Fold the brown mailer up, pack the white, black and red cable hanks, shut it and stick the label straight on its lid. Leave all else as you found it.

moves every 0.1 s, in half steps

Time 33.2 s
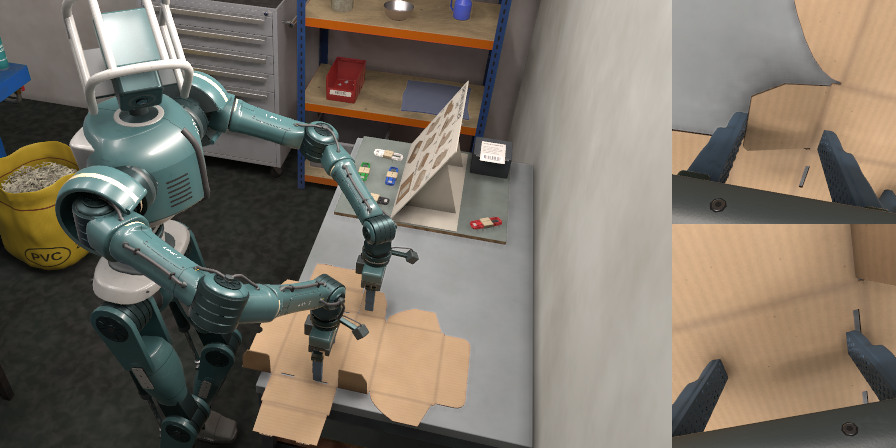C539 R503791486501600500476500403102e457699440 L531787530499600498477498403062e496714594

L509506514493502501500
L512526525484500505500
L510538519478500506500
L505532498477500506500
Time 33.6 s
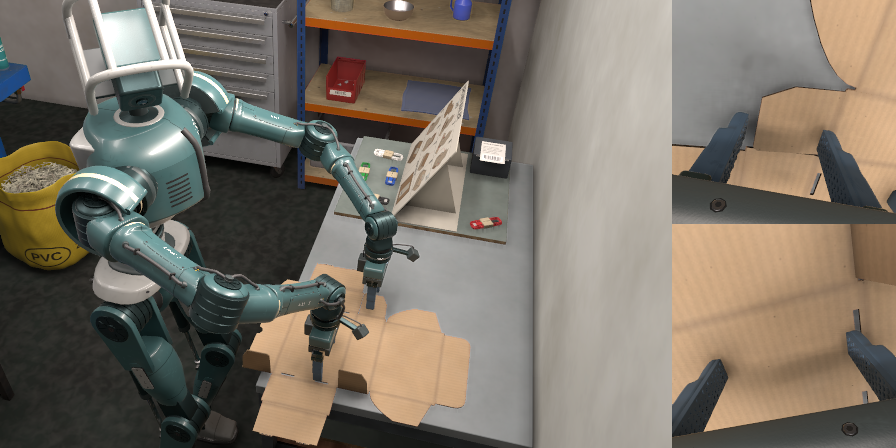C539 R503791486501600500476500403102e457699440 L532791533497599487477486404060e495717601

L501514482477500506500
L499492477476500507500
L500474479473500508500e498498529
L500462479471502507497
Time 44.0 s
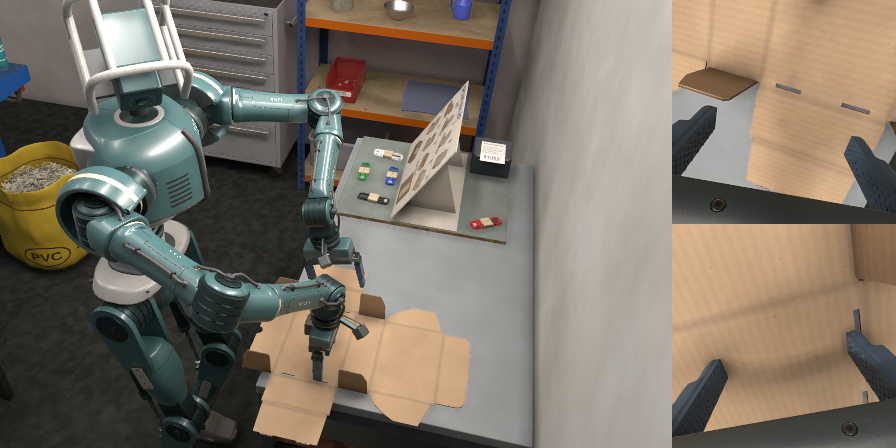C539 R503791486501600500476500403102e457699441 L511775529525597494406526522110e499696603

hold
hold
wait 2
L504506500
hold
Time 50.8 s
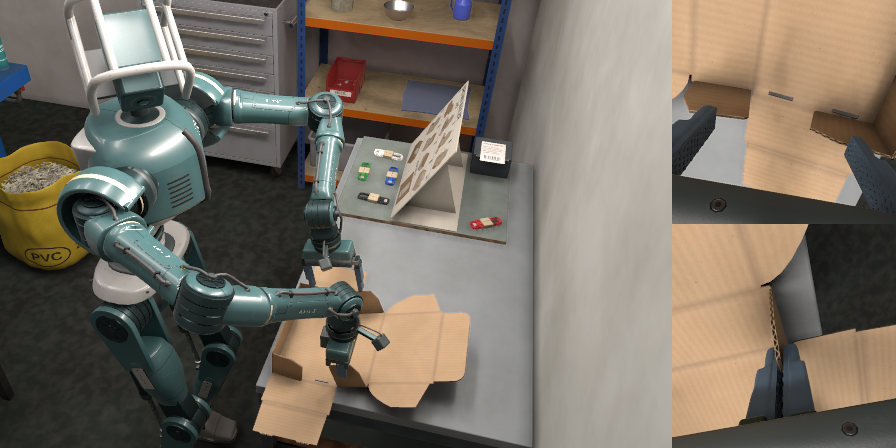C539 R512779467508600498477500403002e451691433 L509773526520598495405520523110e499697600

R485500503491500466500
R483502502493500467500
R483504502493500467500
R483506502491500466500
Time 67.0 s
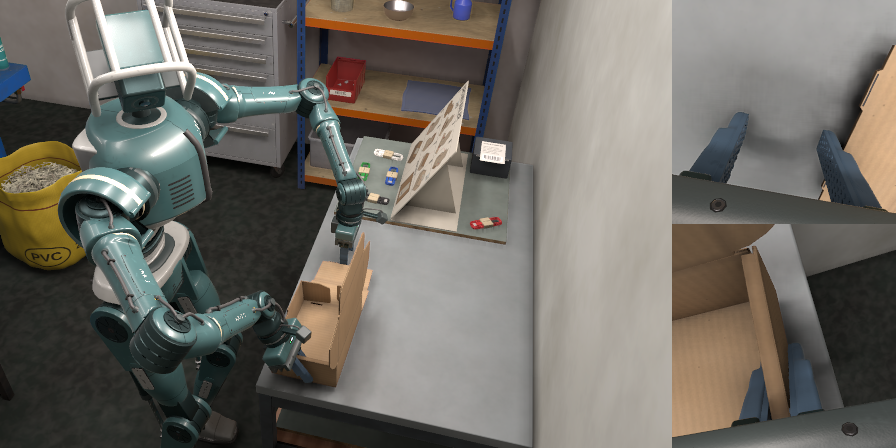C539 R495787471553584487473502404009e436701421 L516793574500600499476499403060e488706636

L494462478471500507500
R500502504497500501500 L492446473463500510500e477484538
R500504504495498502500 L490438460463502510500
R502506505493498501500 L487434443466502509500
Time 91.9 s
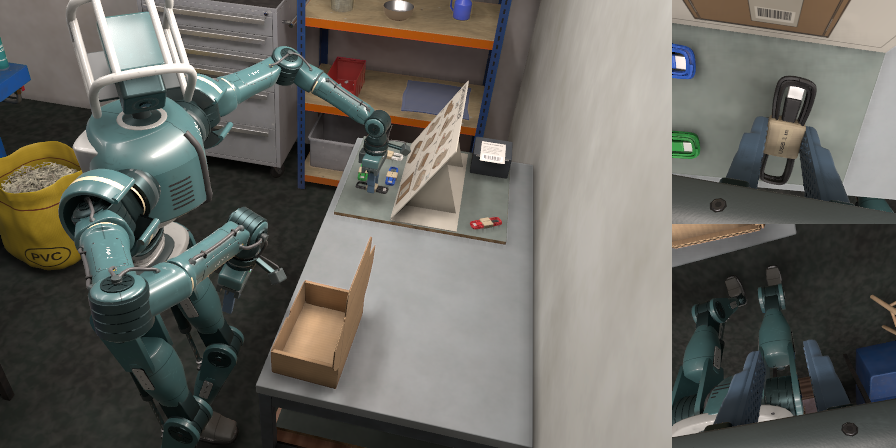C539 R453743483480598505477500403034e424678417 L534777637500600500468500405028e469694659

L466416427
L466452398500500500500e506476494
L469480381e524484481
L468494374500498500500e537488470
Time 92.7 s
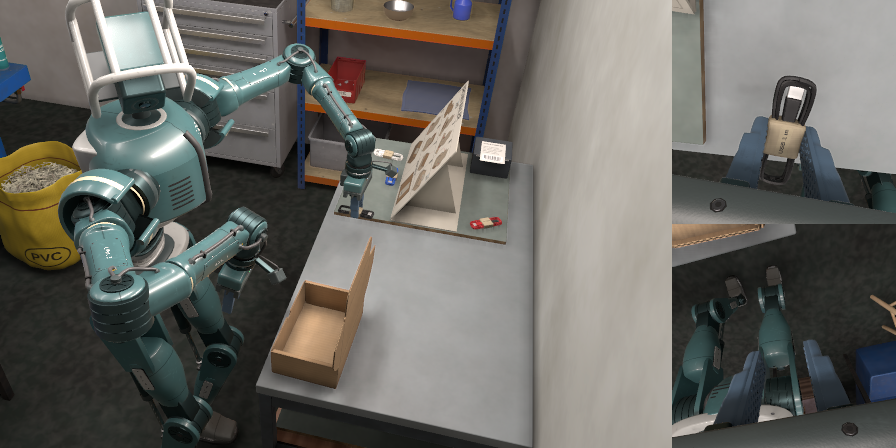C539 R453743483480598505477500403034e424678417 L521767589502600500469500405028e479687650

L470498375499498497500e555492427
L467498375e553490419
L470496375498500499500e550494411
L470496375e546494402
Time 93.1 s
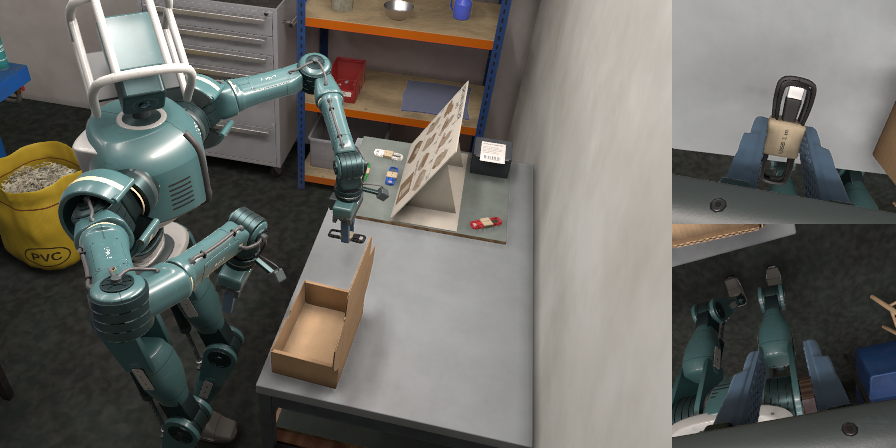C539 R453743483480598505477500403034e424678417 L516767565503600499470500405028e491686633

L470498375499498497500
L470498375
L470496375
L472498376499500497500e516502386
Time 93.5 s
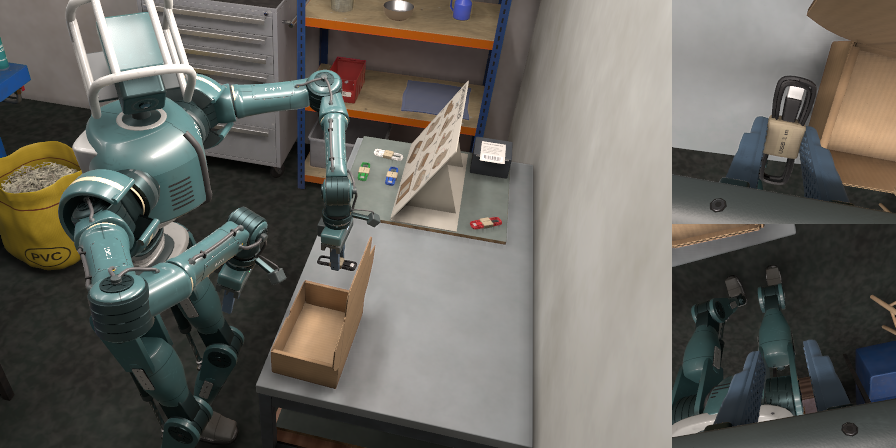C539 R453743483480598505477500403034e424678417 L509766535504600499471500404028e498686610

L473498374e507504381
L471498373499498497500e497508383
L471502377e488516382
L475524391e482524395
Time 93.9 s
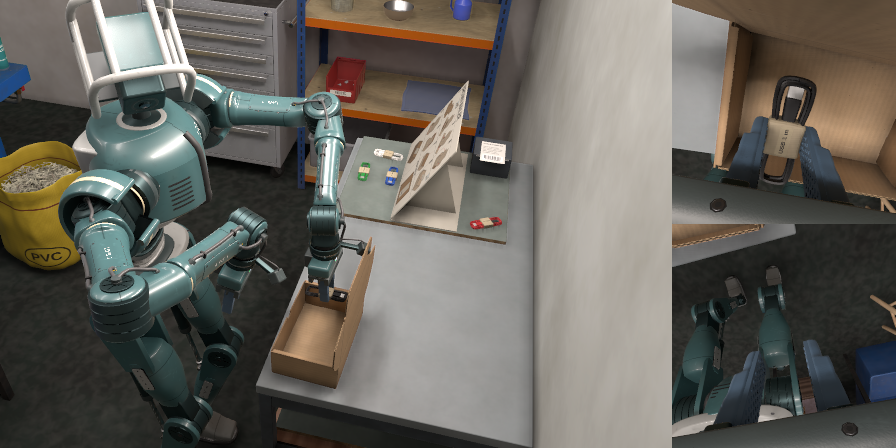C539 R453743483480598505477500403034e424678417 L502766509506600499472501404028e498688585

L479550409496500498500
L488580446
L497598480
L503592499
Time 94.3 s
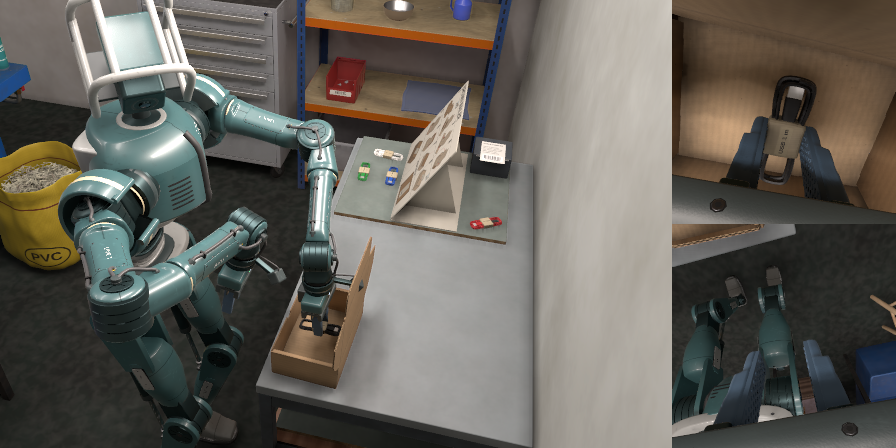C539 R453743483480598505477500403034e424678417 L500783499506600498472500404028e494699571

L501572503500500500515e491538486
L501540503
hold
L502500501
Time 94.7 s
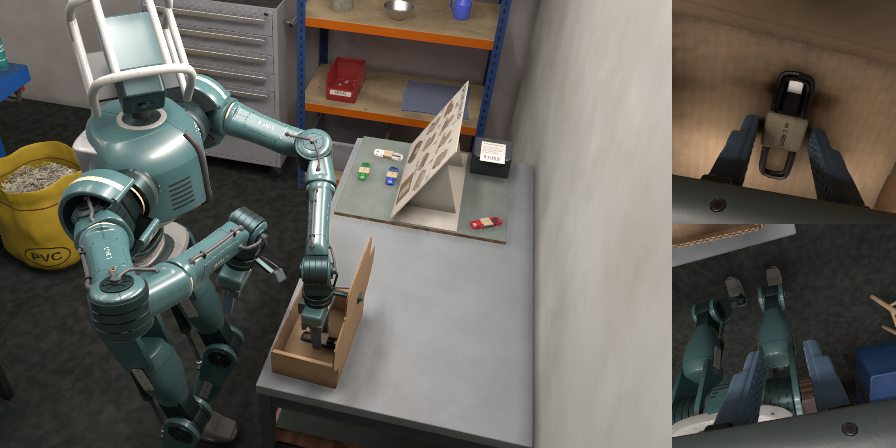C539 R453743483480598505477500403034e424678417 L500791500506600498472500404043e493704569

hold
hold
hold
L500450500
L499402502
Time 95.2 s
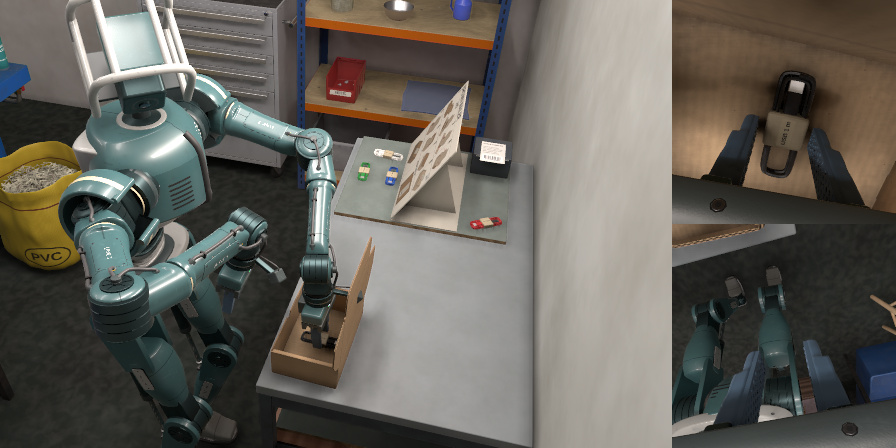C539 R453743483480598505477500403034e424678417 L500787500506600498472500404043e493702570

L492378511
L480386525503500504500e511430533
L459404546503498511500e512436550
L441424568505496516500e512448566
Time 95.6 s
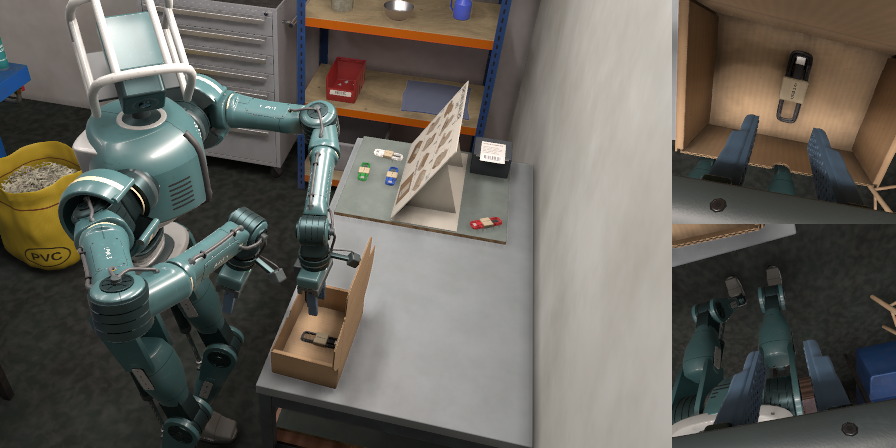C539 R453743483480598505477500403034e424678417 L496764504503600499472500404043e496688578

L429440585505496516500e511460576
L425446589507496517500e507466579
L422450590506496519500e504476577
L422450590507496520500e500480575
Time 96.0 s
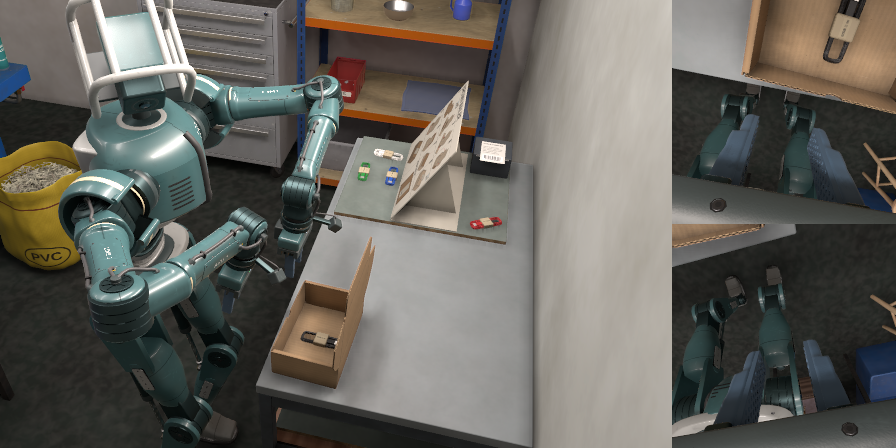C539 R453743483480598505477500403034e424678417 L481752522492600502475499403043e498680594

L421450592507496520500e496480575
L428454586506496519500e491478575
L454472555e493488546
L482490520502500505500
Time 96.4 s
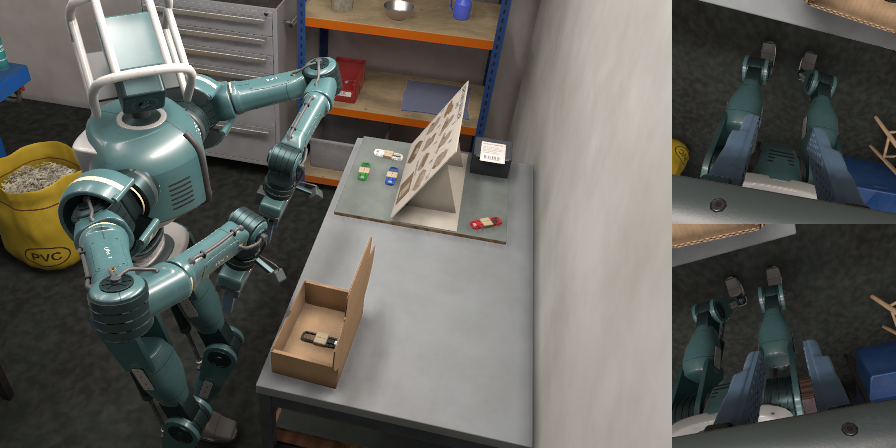C539 R453743483480598505477500403034e424678417 L468743537481598504477500403043e496676608

hold
L498502499
hold
L499500502 B500502501
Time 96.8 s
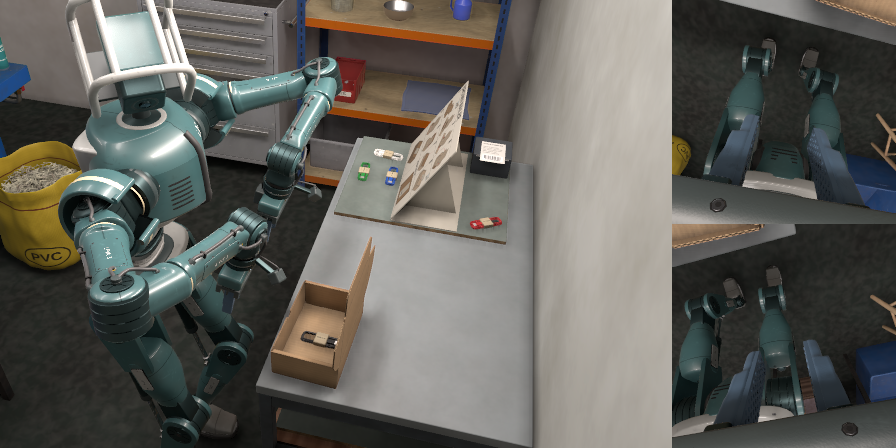C539 R453743483480598505477500403034e424678417 L467743538480598505477500403043e496677608

B501505501
B501509502
B502513503
B502517505
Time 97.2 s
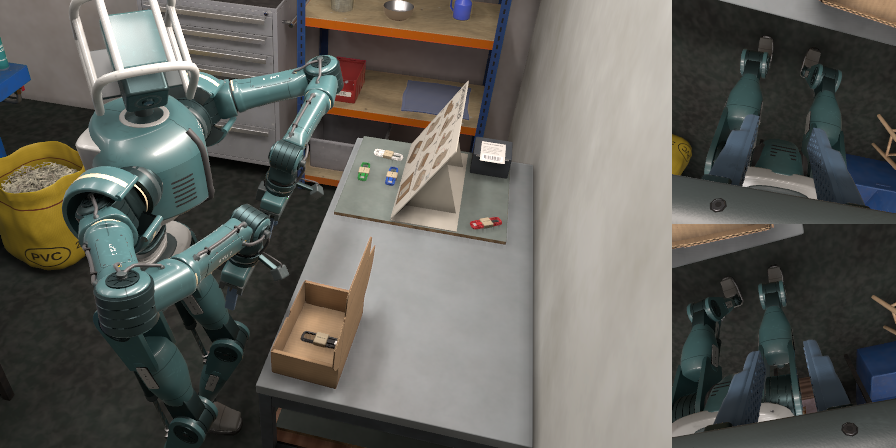C539 R454743486480598505477500403034e426678420 L468743542480598505477500403043e497677611

B503521506
B503524506
B503527507
B503529508
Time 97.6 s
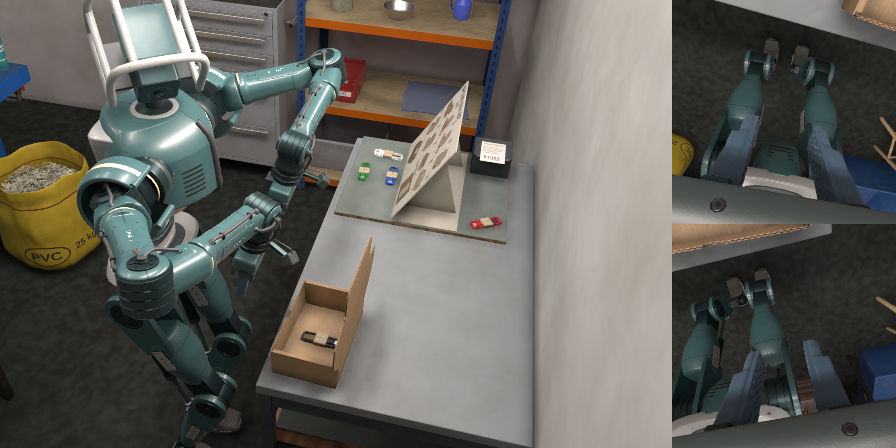C539 R459743496480598504479500402034e432678430 L472743552480598504479500402043e499677622

B504532509
B505534509
B505536509
B505537510
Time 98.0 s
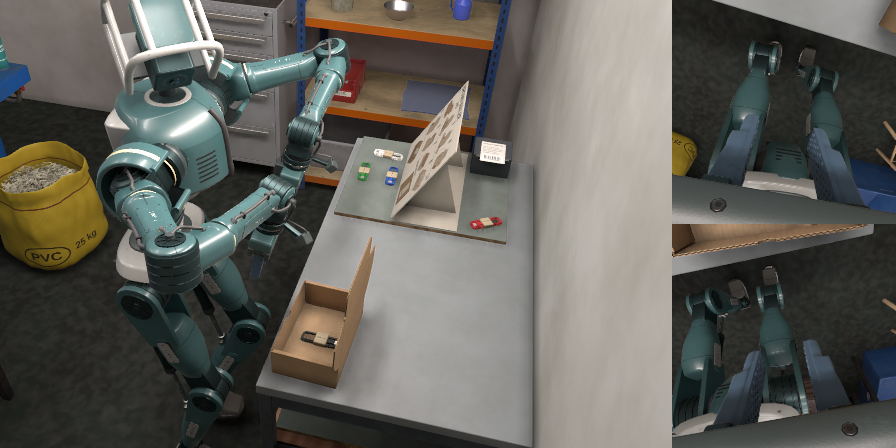C539 R465743511480598504482500402034e440678444 L477743567480598504482500402043e502677638

B505539510
B505540511
B505541511
B505540511
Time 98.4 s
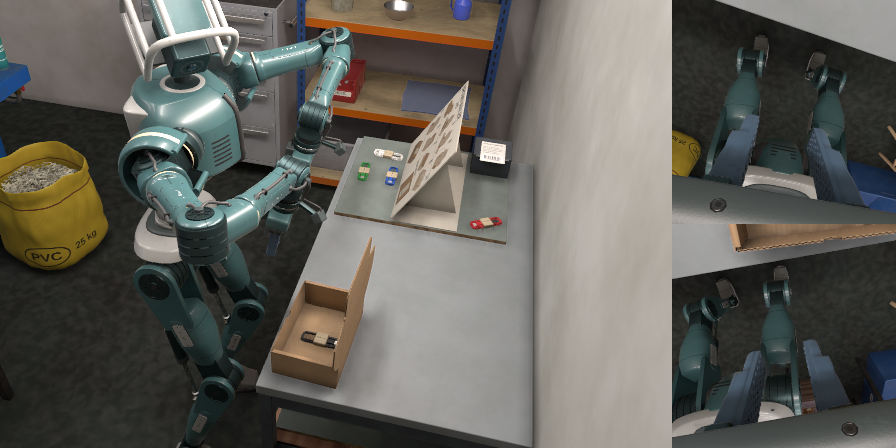C539 R472743529480598503485500401034e449678461 L482743586480598503485500401043e505677657

B505540510
B505539510
B504539510
B504537510
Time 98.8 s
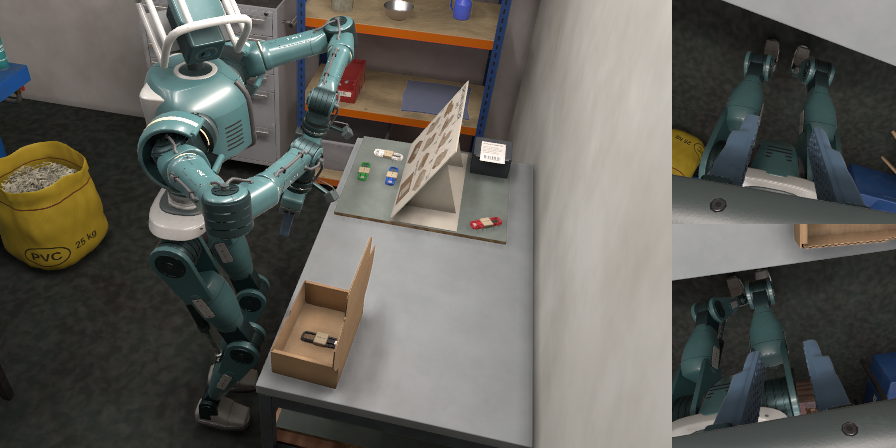C539 R478743547479598502488500401034e457678479 L486743604479598502488500401043e507677676

B504535510
B505533509
B504531508
B504528507
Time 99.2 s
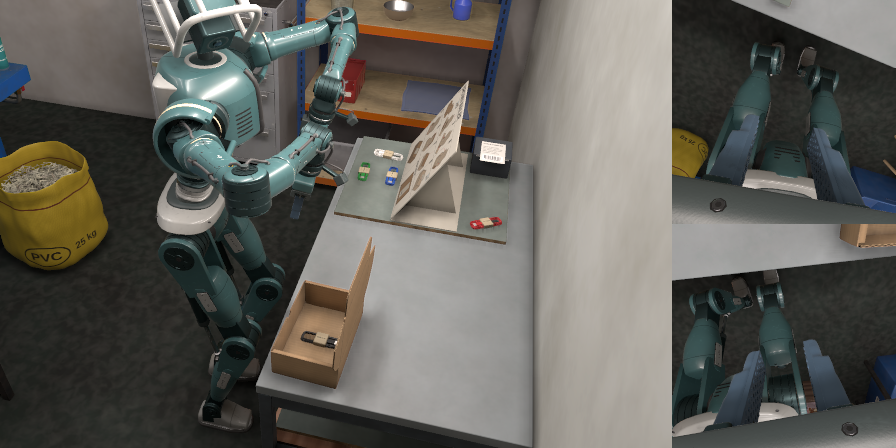C539 R483743563479598502490500400034e464678494 L490743620479598502490500400043e509677693

B503526507
B503522506
B502519505
B502515504
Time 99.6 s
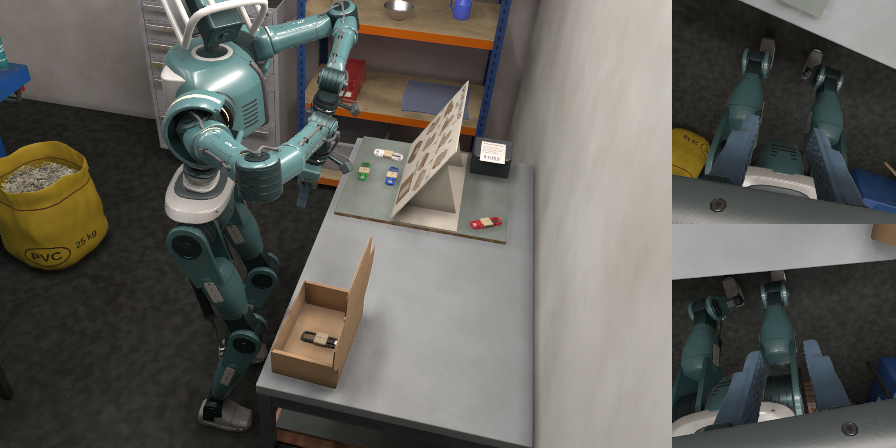C539 R486743573479598501492500400034e468678504 L492743631479598501492500400043e510677704

B502511503
B501507502
B500504501
B500502505
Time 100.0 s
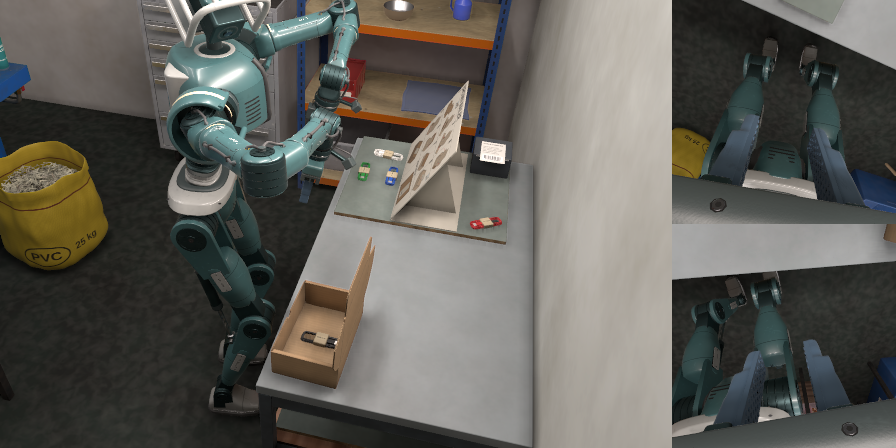C539 R487743577479598501493500400034e470678508 L492743634479598501493500400043e510677708

B502503517
B504506533
B506510547
B506512559
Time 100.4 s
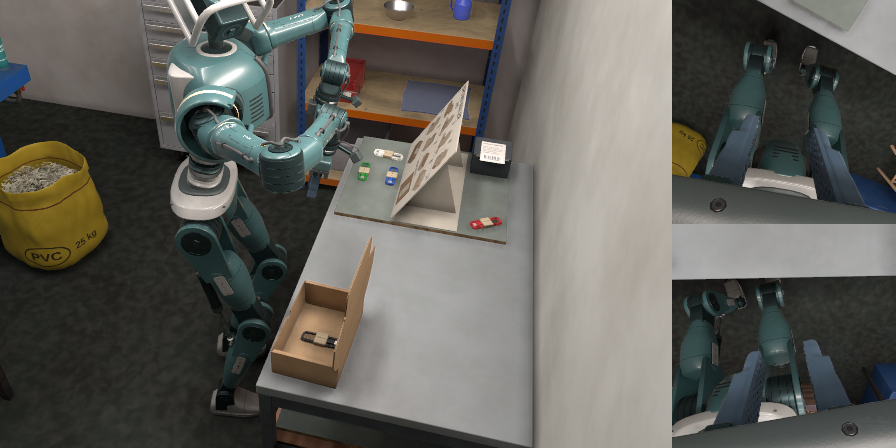C539 R493743585479598500501500400034e481678514 L493743642479598500501500400043e505677717

B507514568
B507515573
B508515575
B508515573
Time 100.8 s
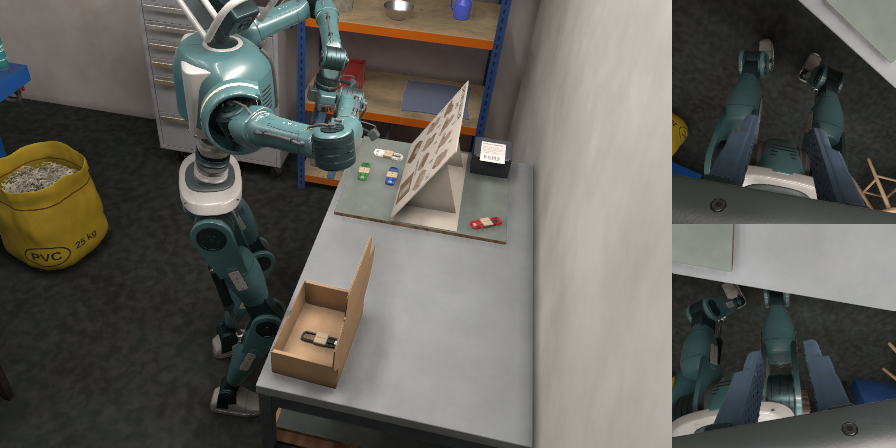C539 R504743607480598495522500402034e507678535 L492743663480598495522500402043e488677738

B507513567
B506512558
B505509547
B504506533
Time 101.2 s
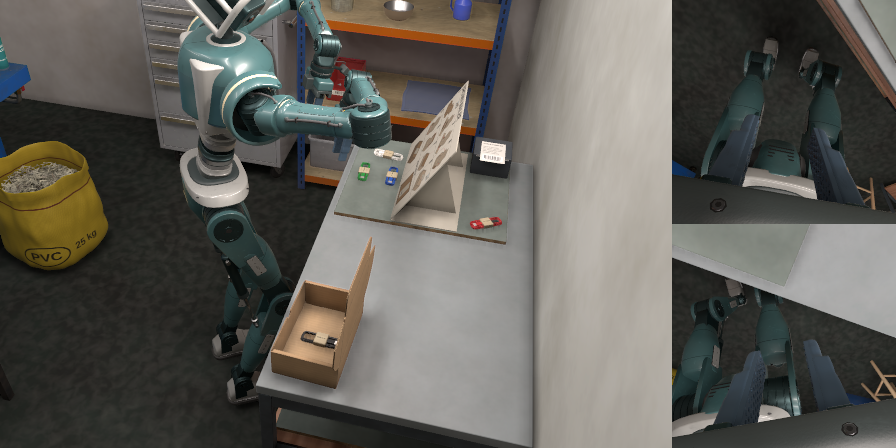C539 R509743627481598492538500408034e525678557 L488743680481598492538500408043e471677753

B502503517
hold
hold
hold
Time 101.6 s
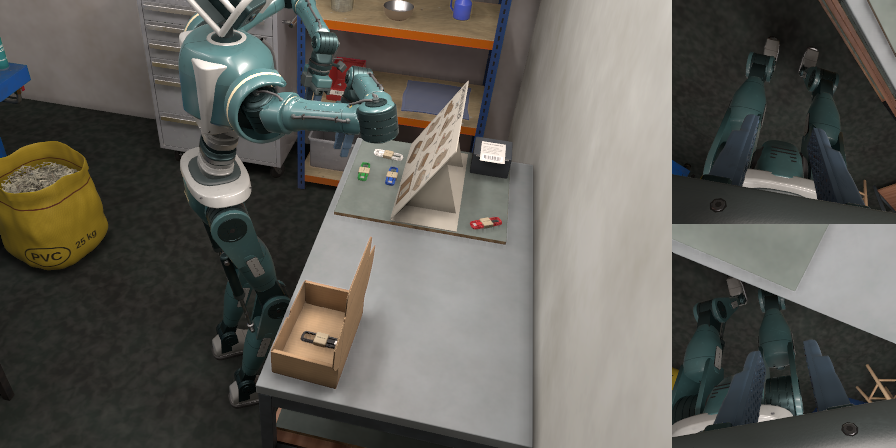C539 R510743630481598491541500409034e528678561 L487743682481598491541500409043e468677756

hold
R506500494501498498511
R537500461507494490500
R571502427514488483517
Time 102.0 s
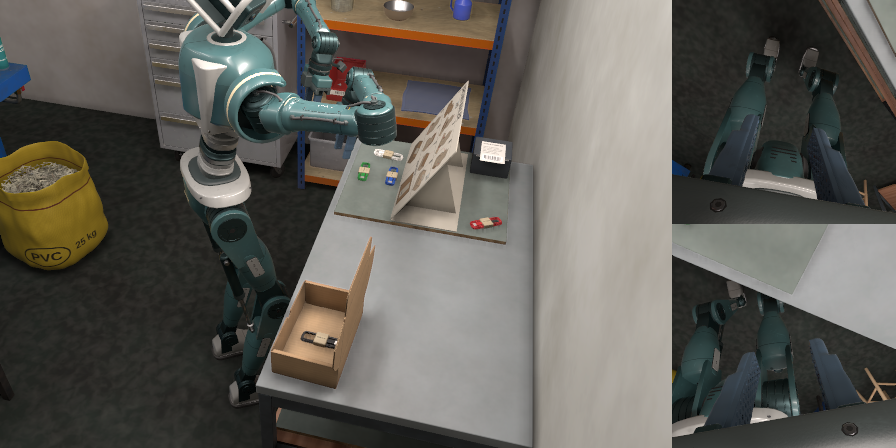C539 R513743627484598493543500410045e525679556 L487743683481598491541500409043e468677756

R589502407519486478500
R591500403519484478514
R592500406517484477500
R593500407517484477513 L505502503500502500503
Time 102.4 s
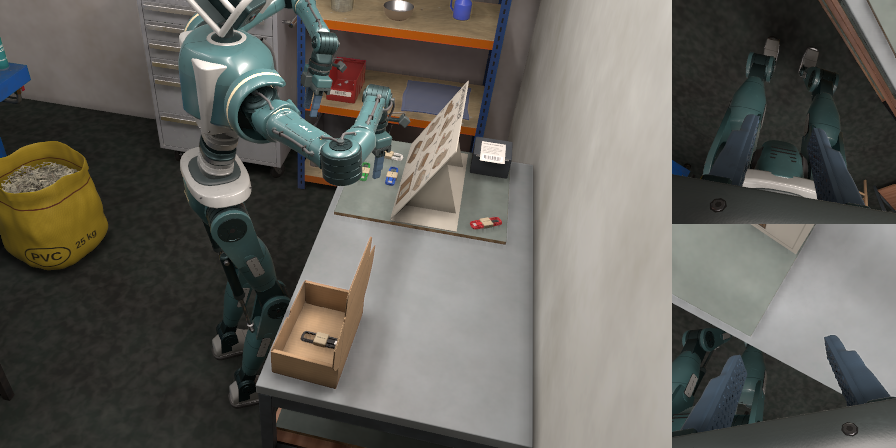C539 R531743608499600505553505415068e506690534 L487743682481598491541500409043e468677756

R595502408517484477500 L539514512500514496500
R599506413518484475506 L579526522499528493500
R608514426517484477500 L598532528500536491500
R616520440517484477500 L600534529501536489504
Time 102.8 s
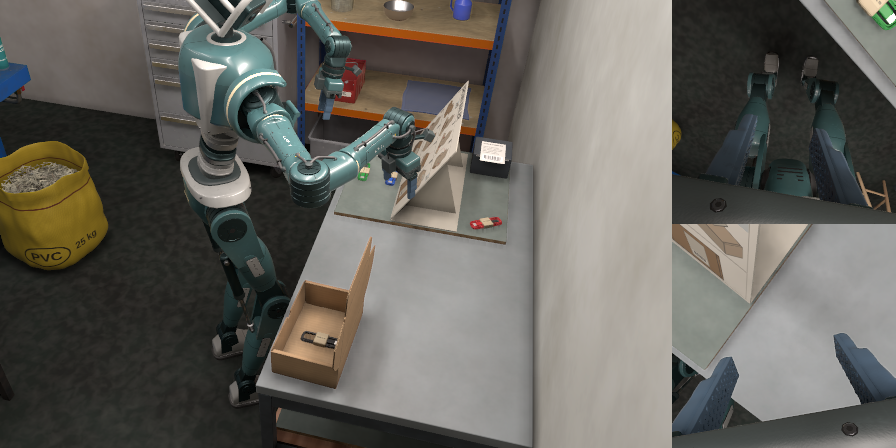C539 R552744590514597519563506423082e491697526 L500747686484599494525498403046e471681754

R623528457516486479500 L600534529501536489500e523520478
R625534470515488481500 L600536529499536488500e526522473
R628538478513488480500 L598540528499536488500e527524471
R627540484513488480500 L597544527499536488504e524528472
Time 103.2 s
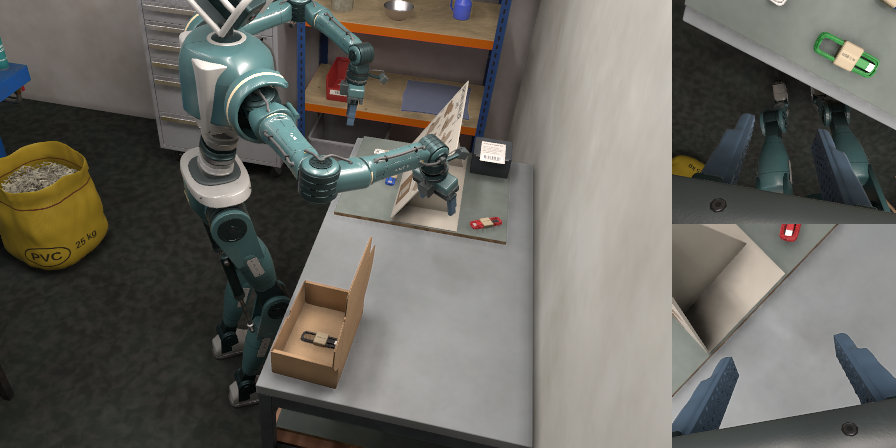C539 R577751582524592531571505430082e498694529 L521755692490599498500498400050e476686749

R624544501515488481500e577480551 L597546527501534489500
R618552521514490483500e588488564 L597546527501534489500
R603556553511492483500e588498573 L598546525499534488500
R582562580509492487500e580516575 L591544524499532488500
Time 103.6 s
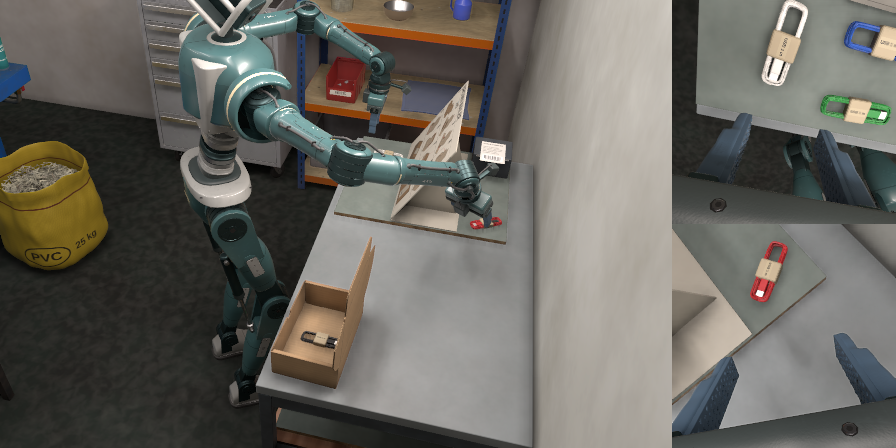C539 R601761585532585541577502436082e515692541 L540765698496600500475499403054e482693741

R564562600508494489500e568528580 L558528515500520491500
R550560602507496490500e559536575 L522510505500508496503
R528538570e536522551
R511514531 L500498500
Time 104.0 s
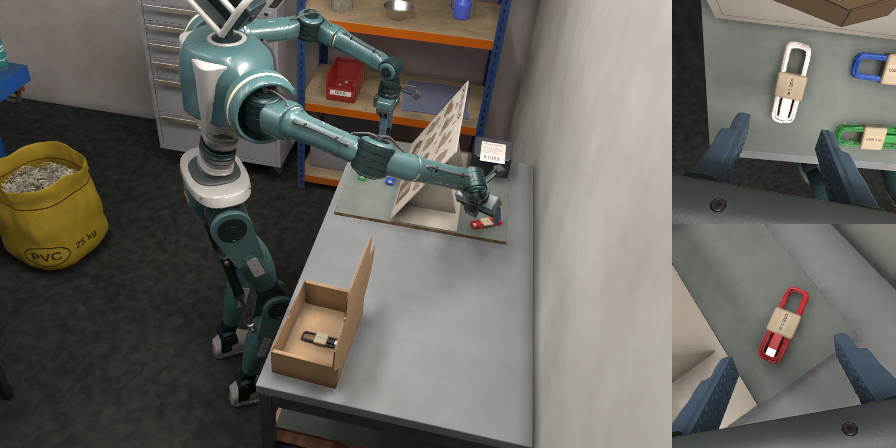C539 R611773603535581546579500439082e526698555 L547769700499600500466500406057e484697737

R502500505501500498500
hold
hold
hold
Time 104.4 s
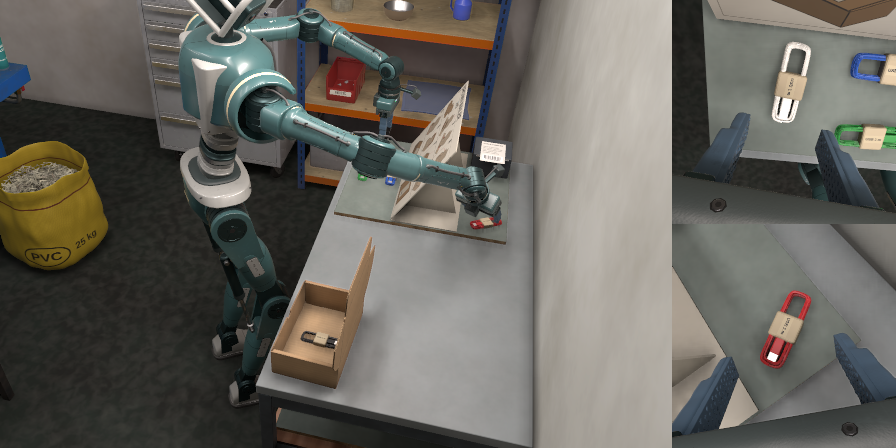C539 R612773604536581546579500439082e527698556 L548768700500600500466500406057e484696737

hold
hold
R500498500 L501500498
hold
R500498500
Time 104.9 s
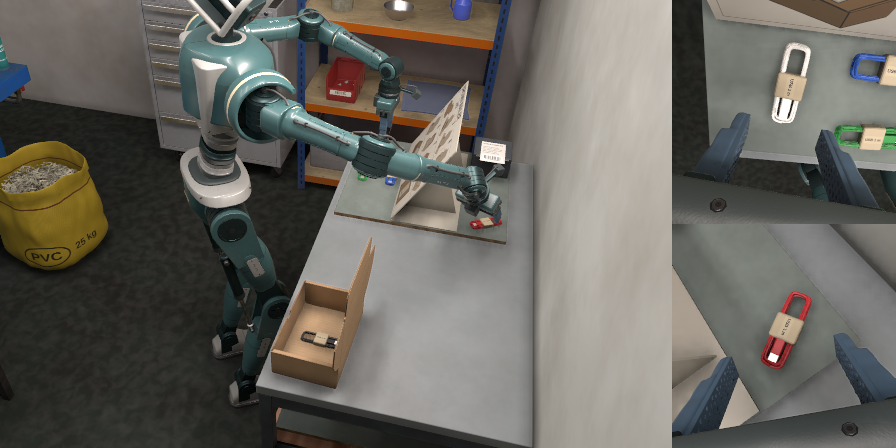C539 R612772604536581547579500439082e527698556 L548768700500600500466500406057e484696737

hold
hold
R518522517 L511534492
R533544531 L523568487500498500500
R535558537 L523582487
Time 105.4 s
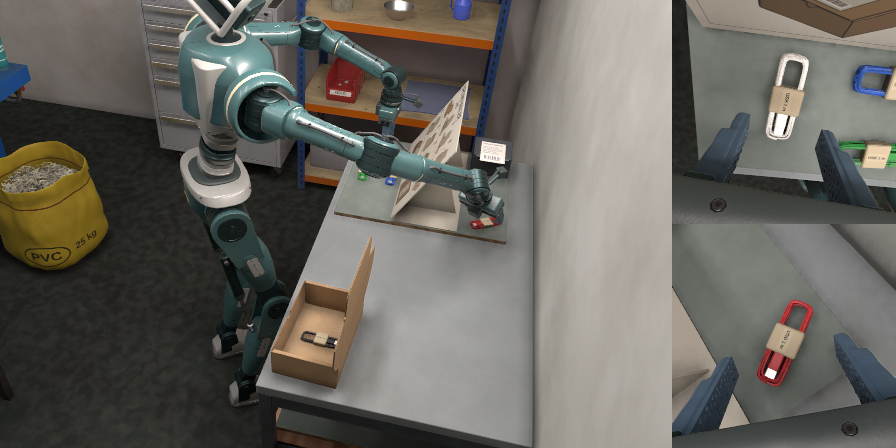C539 R616778608536581547580500439082e530702561 L550777698499600500467500406057e485701733

R529552527 L517572493
R517544518 L507560495
R509538512 L504548497
R503524506 L502528501
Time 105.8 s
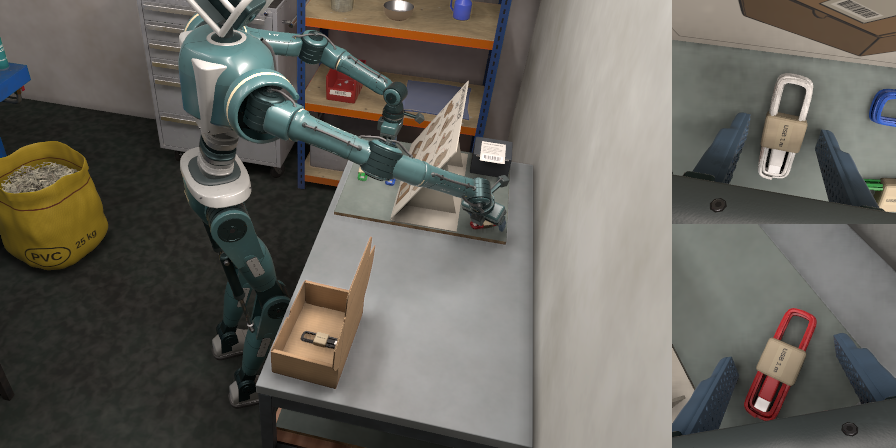C539 R619787612536581547580500439082e533710571 L552789698499600500467500406057e486709726

R501510503
L500500500
R500502500500500500460 L500500500500500500466
R500502500502500501460
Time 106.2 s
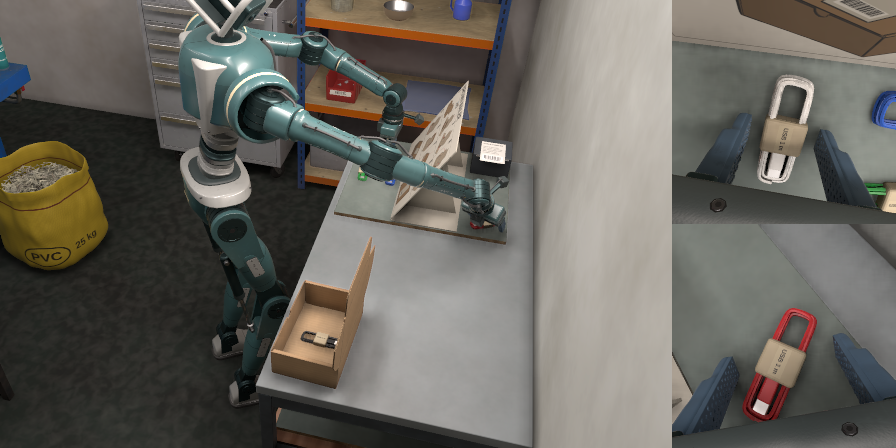C539 R619787612536581546579499439081e533711572 L552789698500600500467500406055e486710726

R500502500501500503460
R496502503499500502460
R496502503500500500460
hold
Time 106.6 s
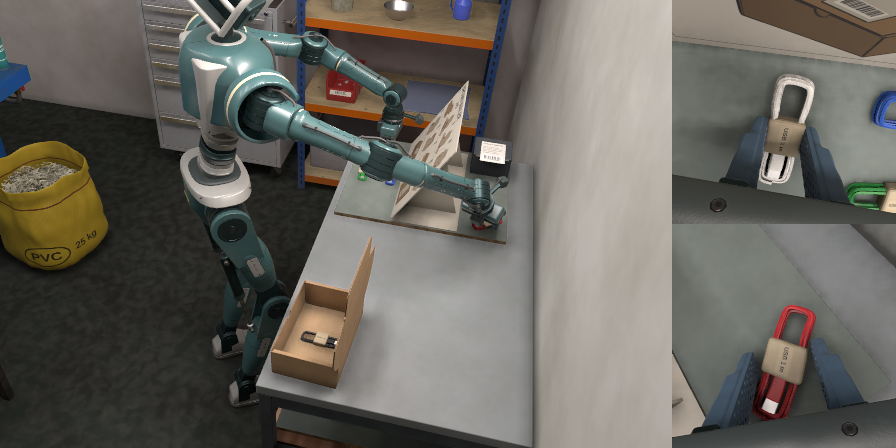C539 R619787612536581547579500439041e533711572 L552789698500600500467500406029e486710726

hold
hold
L500500500500500500492
hold
R500502500499500502492 L500500500500500500504
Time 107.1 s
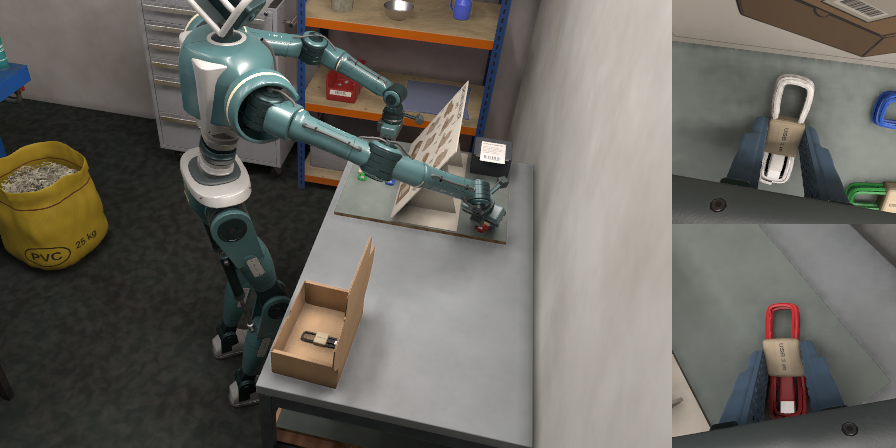C539 R619787612536581547579500439028e533711572 L552789698500600500467500406028e486710726

hold
R500502500500500500504
hold
hold
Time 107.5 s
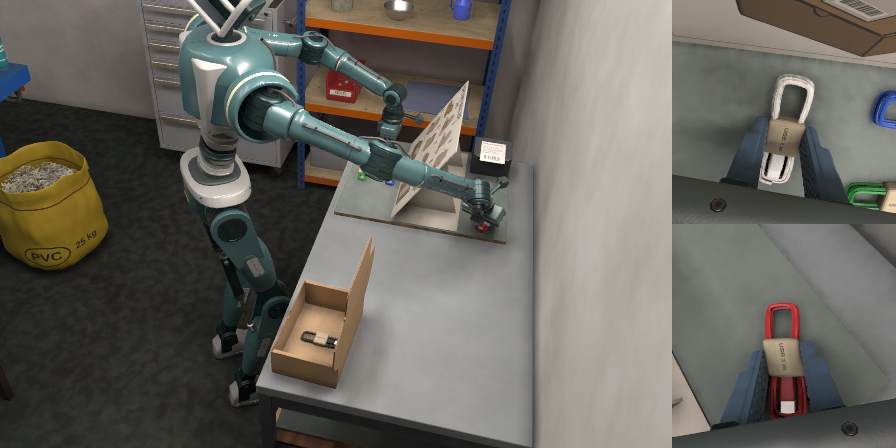C539 R619787612536581547579500439028e533711572 L552789698500600500467500406028e486710726

hold
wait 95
R480460478 L490450506e495460531
R459418453 L475398509e489426558
R449396427499500502500 L447376506501490503500
